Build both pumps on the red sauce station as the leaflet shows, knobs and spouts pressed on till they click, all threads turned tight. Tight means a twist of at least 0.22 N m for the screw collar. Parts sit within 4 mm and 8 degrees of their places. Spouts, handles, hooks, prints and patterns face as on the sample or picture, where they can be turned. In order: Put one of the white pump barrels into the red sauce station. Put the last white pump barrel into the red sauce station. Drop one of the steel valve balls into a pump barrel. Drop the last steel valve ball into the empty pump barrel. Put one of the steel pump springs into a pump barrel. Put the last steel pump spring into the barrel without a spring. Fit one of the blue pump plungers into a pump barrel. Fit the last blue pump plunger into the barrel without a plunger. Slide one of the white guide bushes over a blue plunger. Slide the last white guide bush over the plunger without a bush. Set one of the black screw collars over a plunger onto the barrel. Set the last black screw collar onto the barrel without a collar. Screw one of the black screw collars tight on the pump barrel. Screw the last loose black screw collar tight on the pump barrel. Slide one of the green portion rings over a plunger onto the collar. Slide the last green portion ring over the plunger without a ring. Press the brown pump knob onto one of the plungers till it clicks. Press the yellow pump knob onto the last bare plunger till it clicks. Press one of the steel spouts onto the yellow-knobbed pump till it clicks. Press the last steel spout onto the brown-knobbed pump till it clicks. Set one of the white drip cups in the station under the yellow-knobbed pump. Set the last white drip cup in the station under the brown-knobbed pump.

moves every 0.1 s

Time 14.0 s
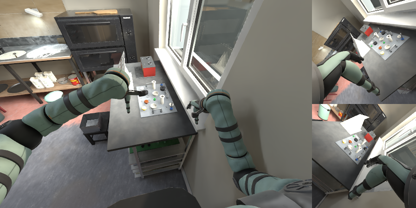C545 R544616345500600500479500598081t513490603i518589604m503590605e577618273 L466595344500600500521500402081t513510603i518411604m503411605e406571288 E488545

R500498499 L500498499
E508501
L499499498 E530503
L499499498 E561506
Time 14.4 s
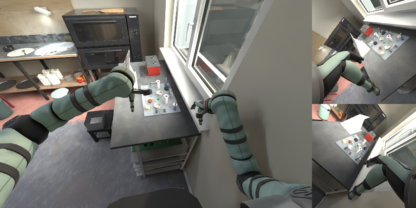C545 R548616343500600500483500599081t513490603i518589604m503590605e579618270 L471595345500600500517500401081t513510603i518411604m503411605e409571291 E490545

R499499498 E594509
E621512
E639514
R499498499 E647515
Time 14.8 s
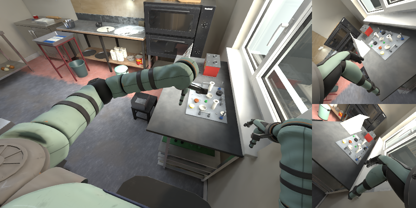C548 R596615308500600500530500596081t513490603i518589604m503590605e590617229 L528594346500600500470500404081t513510603i518411604m503411605e448570325 E517548

E644515
E628513
E603511
E569507
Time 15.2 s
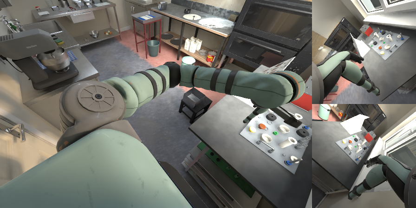C551 R625614242500600500577500564081t513490603i518589604m503590605e576616179 L588593311500600500423500436081t513510603i518411604m503411605e510569337 E551551

hold
hold
hold
hold
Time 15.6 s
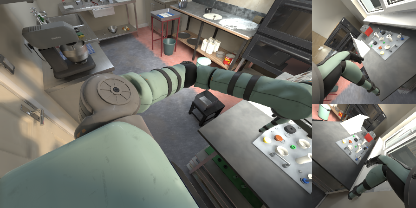C552 R625614226500600500585500553081t513490603i518589604m503590605e570615170 L598593299500600500415500447081t513510603i518411604m503411605e524568335 E558552

hold
hold
hold
B500501498
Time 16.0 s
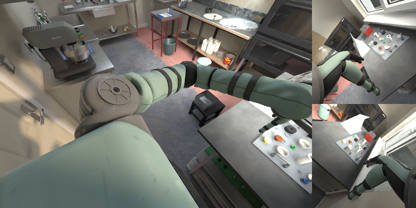C552 R625614226500600500585500553081t513490603i518589604m503590605e570615169 L598593299500600500415500447081t513510603i518411604m503411605e524568335 E558552

B500505494
B501511488
B501517481
B501523474
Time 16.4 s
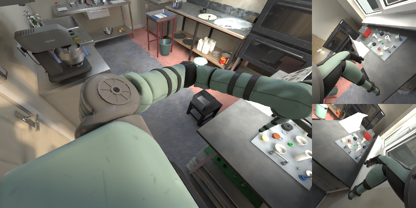C552 R625614227499600500585500553081t513490603i518589604m503590605e569615171 L597593299500600500415500447081t513510603i518411604m503411605e523568337 E558552

B502529467
B502534461
B503538455
B504543450
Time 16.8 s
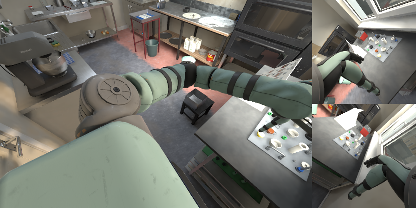C552 R625613226500600500585500553081t513490603i518589604m503590605e572615170 L598592299500600500415500447081t513510603i518411604m503411605e523568334 E558552

B504548445
B504552440
B505556435
B506560431
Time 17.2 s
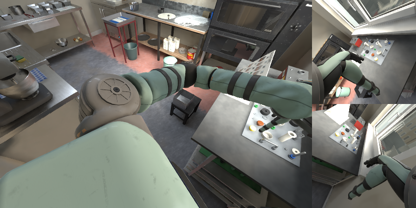C552 R625614227500600500585500553081t513490603i518589604m503590605e573615170 L598592299500600500415500447081t513510603i518411604m503411605e523568334 E558552

B506563428
B507566424
B507567422
B508569420
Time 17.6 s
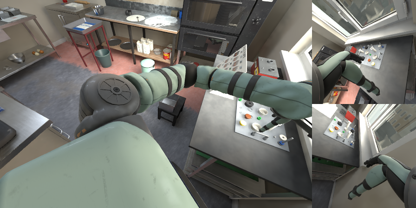C552 R626613226500600500585500553081t513490603i518589604m503590605e574615169 L598592299500600500415500447081t513510603i518411604m503411605e523568333 E558552

B508570418
B508571417
B508571417
B508572417
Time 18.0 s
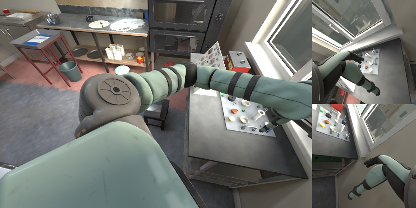C552 R626613226500600500585500553081t513490603i518589604m503590605e574615169 L598592299500600500415500447081t513510603i518411604m503411605e523568333 E558552

B507571418
B507570419
B508569420
B507567423
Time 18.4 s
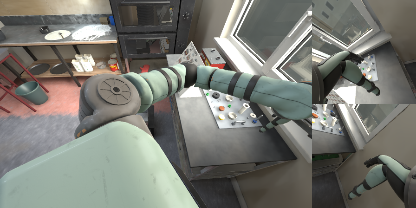C552 R626613226500600500585500553081t513490603i518589604m503590605e571615170 L598592299500600500415500447081t513510603i518411604m503411605e525568335 E558552

B507564426
B506561430
B506558433
B505554437
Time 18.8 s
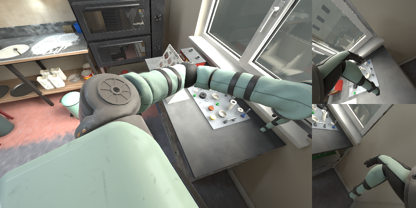C552 R626613226500600500585500553081t513490603i518589604m503590605e573615168 L598592299500600500415500447081t513510603i518411604m503411605e524568332 E558552

B505550442
B504545447
B503541452
B502536458
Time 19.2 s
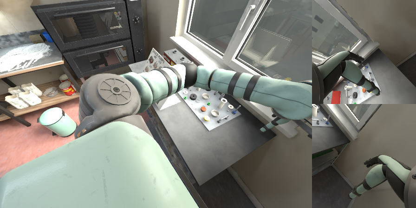C552 R626613226500600500585500553081t513490603i518589604m503590605e572615168 L598593299500600500415500447081t513510603i518411604m503411605e524568333 E558552

B502531464
B502526471
B501521477
B501514483
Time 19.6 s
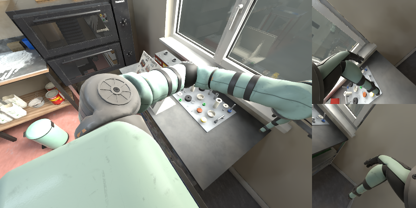C552 R626613226500600500585500553081t513490603i518589604m503590605e571615168 L598593299500600500415500447081t513510603i518411604m503411605e524568333 E558552

B501508490
hold
hold
hold
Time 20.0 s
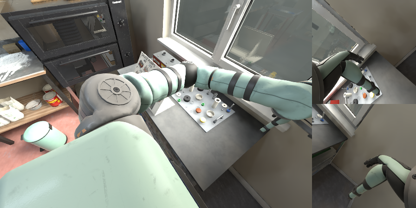C552 R625614226500600500585500553081t513490603i518589604m503590605e569615169 L598593299500600500415500447081t513510603i518411604m503411605e524568335 E558552

hold
hold
hold
hold
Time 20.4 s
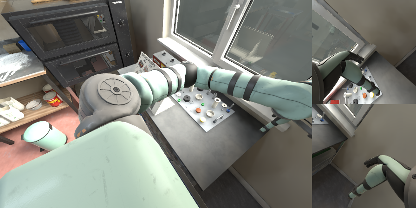C552 R625614226500600500585500553081t513490603i518589604m503590605e570615169 L598592299500600500415500447081t513510603i518411604m503411605e524568335 E558552

R499501500 L499501500
R499505499e503504496 L499505499e500502502
R499509499e505509494 L499509499e500505503
R499514500e505514495 L498514500e501511503
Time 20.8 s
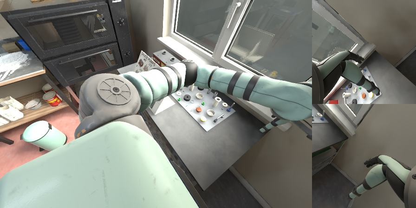C552 R625614226500600500585500553081t513490603i518589604m503590605e570615168 L598593299500600500415500447081t513510603i518411604m503411605e524567335 E558552

R499517500e504516495 L498517500e501514503
R499521500e503518494 L499521500e501517502
R498524500e502519494 L499524501e501519502
R498522500e502519495 L499522500e501519502
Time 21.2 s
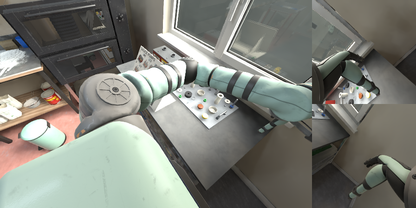C552 R625616225500600500585501553081t513490603i518589604m503590605e570613164 L597595298500600500415500447081t513510603i518411604m503411605e523565336 E558552

R499519500e504518497 L499518500e502518502
R499517500e505518498 L498517500e502517503
R499518500e505519498 L498519500e502518503
R499519500e505519497 L499519500e503518503
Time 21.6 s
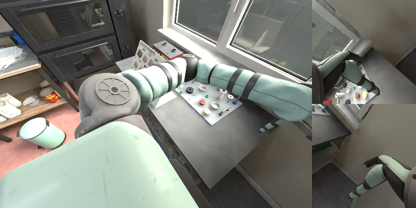C553 R623615225500600500585500553081t513490603i518589604m503590605e570613162 L596594298500600500415500447081t513510603i518411604m503411605e523564337 E558552

R499519500e505519497 L499519500e503518503
R499519500e504519497 L499520500e503519503
R499519500e505519498 L499519500e503519503
R499519500e505519497 L499519500e503519503
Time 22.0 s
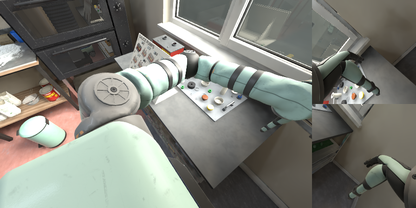C553 R621615223500600500584500553081t513490603i518589604m503590605e569610159 L593594296500600500415500447081t513510603i518411604m503411605e521561336 E558552

R498520500e504519497 L498520500e503519504
R498519500e505519497 L498519500e504518504
R499520500e506519497 L499519500500500501500e504518504
R499520500500500501500e506519497 L499520500e505519504
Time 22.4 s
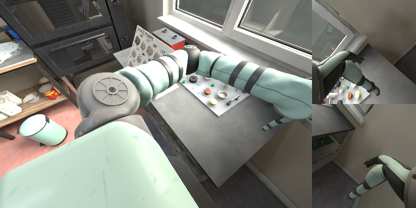C554 R619614222500600500584500554081t513490603i518589604m503590605e569610155 L591593295499600500415499447081t513510603i518411604m503411605e520561337 E558552

R499520500e506518497 L499521500e504519504
R499518500e506518496 L499518500e504517505
R499519500e506518496 L499519500e504517505
R498520500e506518495 L498520500e505518505
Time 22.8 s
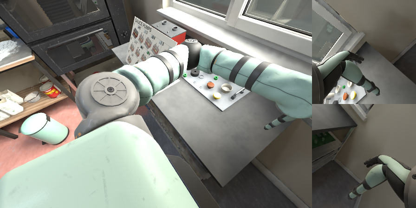C555 R615614220499600500584501554081t513490603i518589604m503590605e568608151 L587593293499600500416499446081t513510603i518411604m503411605e519558336 E558552

R498520500e507517495 L498520500e505517505
R499519500e507517495 L499519500e505516506
R499518500e509516495 L499518500e506515506
R499518500e510515494 L499518499e506515506
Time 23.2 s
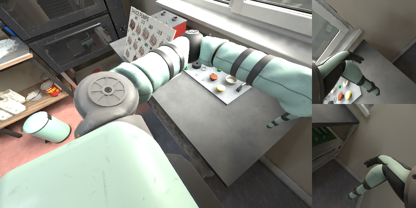C556 R610612217499600500584501554081t513490603i518589604m503590605e566604146 L582591290499600500416499446081t513510603i518411604m503411605e516553336 E558552

R499518500e510514493 L499518500e506514506
R499516500e512512492 L498516500e506511506
R499513500500500499500e514509492 L498513499e507509506
R499509500e514505492 L499508500500500499500e506505505
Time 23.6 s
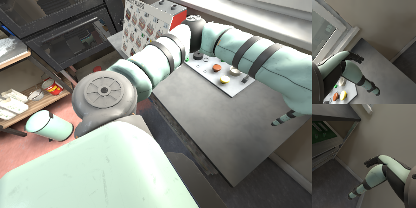C556 R606609215500600500584500554081t513490603i518589604m503590605e567599139 L577588287499600500416499446081t513510603i518411604m503411605e514548335 E558552

R498504500e512498492 L498504500e503499504
Re507493494 Le501495501
hold
hold
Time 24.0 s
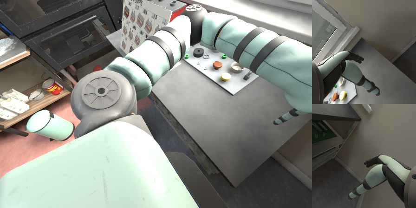C556 R605607214500600500584500554081t513490603i518589604m503590605e570595136 L576586286500600500416500446081t513510603i518411604m503411605e514544336 E558552

hold
hold
E498499
E483493
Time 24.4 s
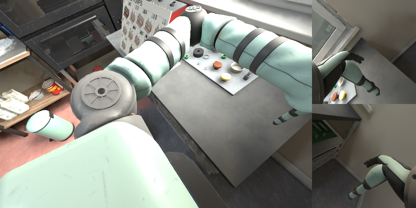C556 R605608215500600500584500555081t513490603i518589604m503590605e570595136 L576587287500600500416500445081t513510603i518411604m503411605e513544336 E558552

E455481
E421467
L499499500 E391454
E373446
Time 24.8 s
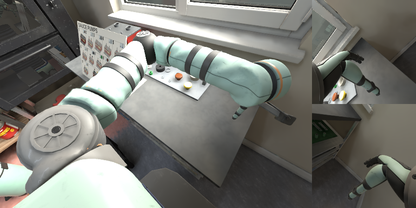C552 R602610249500600500560500580081t513490603i518589604m503590605e597597164 L551588307500600500440500420081t513510603i518411604m503411605e475546332 E538543

E370445
E382450
E407461
E442476
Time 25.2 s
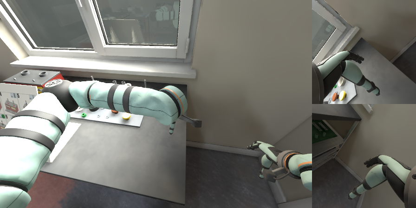C543 R579614292500600500516500599081t513490603i518589604m503590605e614601213 L507592319500600500484500401081t513510603i518411604m503411605e428550307 E510532

hold
hold
hold
hold
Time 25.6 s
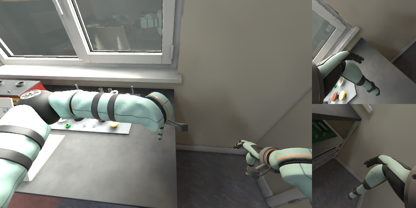C542 R575614296500600500510500599081t513490603i518589604m503590605e614602220 L501593319500600500490500401081t513510603i518411604m503411605e423551302 E506530

hold
hold
hold
hold
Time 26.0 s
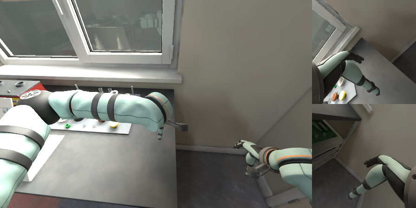C542 R575614296500600500510501599081t513490603i518589604m503590605e614602220 L501593319500600500490500401081t513510603i518411604m503411605e423551302 E506530

Li501500500
Li502500500m501500500
Lm502500500
hold
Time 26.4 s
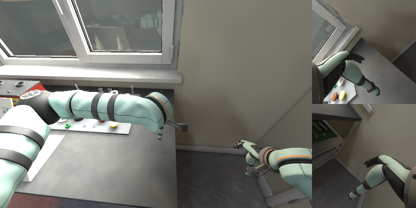C542 R575614296500600500510501599081t513490603i518589604m503590605e614602220 L501593319500600500490500401081t513510603i519411604m504411605e423551302 E506530

hold
hold
hold
hold
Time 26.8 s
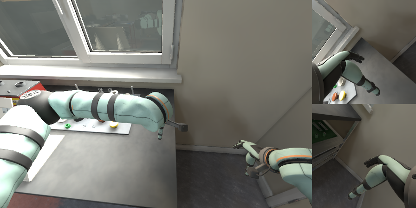C542 R575614296500600499510501599081t513490603i518589604m503590605e614602220 L501593319500600500490500401081t513510603i520411604m505411605e423551302 E506530

Le500482500
Le502461499
Le504455497
Le508454494
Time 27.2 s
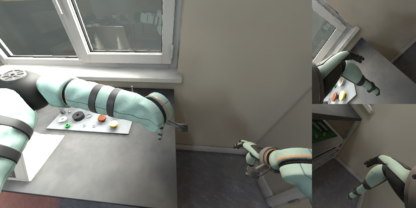C542 R575614296500600499510501599081t513490603i518589604m503590605e614602220 L501593319500600500490500401081t513510603i520411604m505411605e424537301 E506530

Le510455492
L499498499e514456490
Le517457487
Le519462486
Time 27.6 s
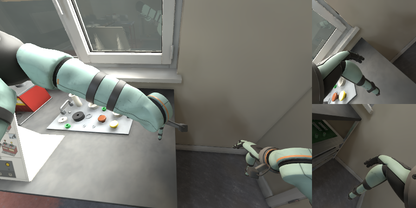C542 R575614296500600499510501599081t513490603i518589604m503590605e614602220 L501593319500600500490500401081t513510603i520411604m505411605e430517297 E506530

hold
hold
hold
R492494507t500502501i500498501m500497500 L487497503500496500500t500498501i500505501m500503500
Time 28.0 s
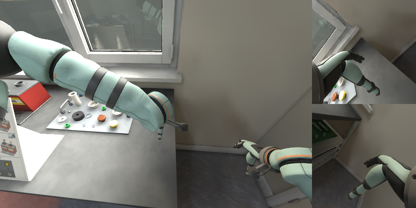C542 R575614296500600499510501599081t513490603i518589604m503590605e614602220 L500593319500600500490500400081t513510603i520411604m505411605e433512294 E506530

R484489515t500508501i500492501m500492500 L475496508500493500500t500492501i500511501m500508500e484496496
R475484522500499500500t500511501i500489501m500488500 L464496514500490500500t500488501i500514501m500512500
R469481528t500513500i500488500m500488500 L456495519500487500500t500488501i500512500m500512500
R467480531501499500500t500504500i500498500m500499500 L453495522500485500500i500504500m500510500
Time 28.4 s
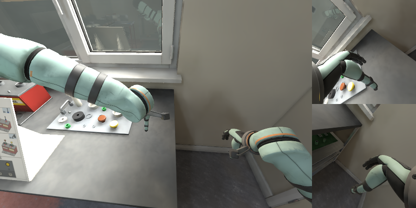C542 R565609306500600499509501600066t513500605i518578606m503579605e611600238 L486592326500600500505500400065t513501605i520425606m505422605e422511292 E506530

R467479531501499500500t500515500i500491500m500495500 L454494524500485500500t500494499i500503500m500505500
R467478530t500503500i500498500m500498500 L456493526500485500500t500497498m500503500
R468478530500499500500t500503500i500497500m500495500e472489545 L457494527500485501500t500501500i500505500m500504500
R468479531t500508500i500495500m500496500 L459494529501485501500t501482499i499512499m500512498
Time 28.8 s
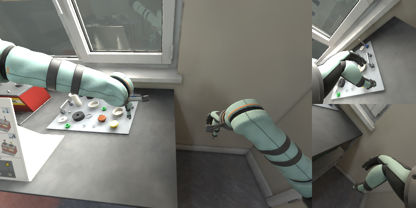C542 R551600320500600499508501600054t513508605i518573606m503575605e601594259 L467590337500600499527499404054t513495605i520428606m505428605e411512288 E506530

R467479531501499500500t500499500i500499500m500497500 L460494532501485500500t500494500i500502500m500503500
R467479530 L462494534501485500500t501480497i500507500m500507499
R468479530501499501500 L463494534500485501500t499508500i501493500m500493501
R469479530501499501500 L466493535500486501500
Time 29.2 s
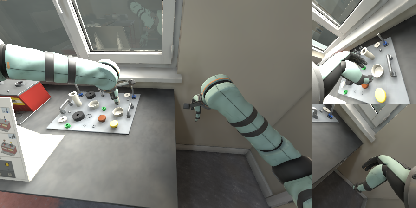C542 R537591334500600499507501600052t513508605i518572606m504572605e587586275 L450587352500600499549499413034t513481604i520435606m505434605e407514287 E506530

R470481529 L469494536501486500500
R476484523501499501500 L476495530501489500500
R484488515 L484496521501492501500
R492493507 L493496510
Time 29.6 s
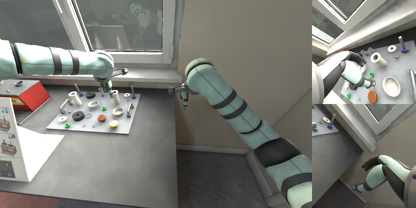C542 R526585345500600499506501600053t513507605i518572606m504572605e576578282 L439586366501600499563499422052t512493605i520428605m505428605e410518290 E506530

L499497502
R501498498501500500500 L501498499501500500500
hold
hold
